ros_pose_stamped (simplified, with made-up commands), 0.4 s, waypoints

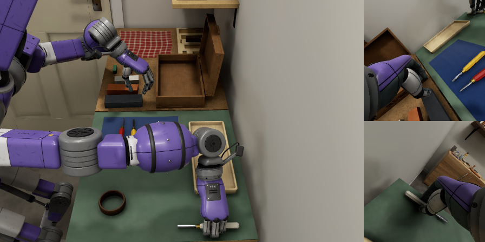R 705 -312 865, 0 0 -100, 7 -100 0, 12, tips 15 33 125, 21 61 126, 4 60 125, -13 59 122. L 482 176 937, -1 -5 -100, -99 15 0, 32, tips 15 -24 124, 21 -70 125, 4 -70 125, -12 -71 122. Base. Camera 593 -787 1634, 3 75 -66, 100 -3 2
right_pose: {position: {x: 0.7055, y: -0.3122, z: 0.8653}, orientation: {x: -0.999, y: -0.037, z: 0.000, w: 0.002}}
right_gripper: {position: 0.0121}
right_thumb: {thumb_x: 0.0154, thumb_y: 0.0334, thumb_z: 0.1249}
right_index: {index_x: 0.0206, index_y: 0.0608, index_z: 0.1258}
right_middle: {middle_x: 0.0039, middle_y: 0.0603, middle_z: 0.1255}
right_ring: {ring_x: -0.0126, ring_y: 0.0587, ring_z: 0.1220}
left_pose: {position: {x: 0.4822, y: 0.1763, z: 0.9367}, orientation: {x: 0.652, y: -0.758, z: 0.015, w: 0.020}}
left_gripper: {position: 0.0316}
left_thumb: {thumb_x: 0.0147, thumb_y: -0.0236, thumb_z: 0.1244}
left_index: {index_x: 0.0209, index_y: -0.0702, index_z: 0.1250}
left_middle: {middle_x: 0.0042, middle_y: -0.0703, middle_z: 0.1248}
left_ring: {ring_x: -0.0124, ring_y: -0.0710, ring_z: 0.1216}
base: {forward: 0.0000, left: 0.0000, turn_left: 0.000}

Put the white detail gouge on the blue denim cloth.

right_pose: {position: {x: 0.7053, y: -0.3122, z: 0.8756}, orientation: {x: -0.999, y: -0.037, z: 0.000, w: 0.002}}
right_gripper: {position: 0.0000}
right_thumb: {thumb_x: 0.0164, thumb_y: 0.0494, thumb_z: 0.1195}
right_index: {index_x: 0.0206, index_y: 0.0523, index_z: 0.1228}
right_middle: {middle_x: 0.0043, middle_y: 0.0559, middle_z: 0.1233}
right_ring: {ring_x: -0.0125, ring_y: 0.0566, ring_z: 0.1210}
left_gripper: {position: 0.0318}
left_thumb: {thumb_x: 0.0148, thumb_y: -0.0233, thumb_z: 0.1245}
left_index: {index_x: 0.0209, index_y: -0.0703, index_z: 0.1250}
left_middle: {middle_x: 0.0042, middle_y: -0.0705, middle_z: 0.1248}
left_ring: {ring_x: -0.0125, ring_y: -0.0715, ring_z: 0.1217}
base: {forward: -0.0001, left: -0.0002, turn_left: 0.000}
